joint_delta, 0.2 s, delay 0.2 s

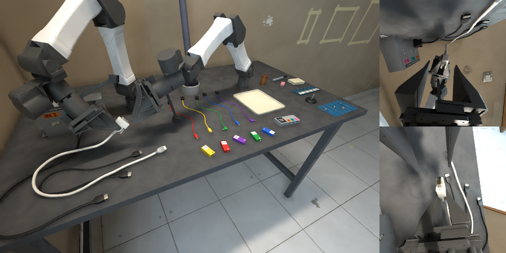R joints -48 5 118 65 56 35, 292 -384 91, 34 45 -83, 93 -1 37, 14. L joints 68 44 76 -11 74 -26, 283 -322 99, 9 -94 -33, 95 -2 32, 56. Camera 772 -369 437, -70 34 -62, 42 91 3

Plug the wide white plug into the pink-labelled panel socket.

R500500456538574307490 L501468554473502503518
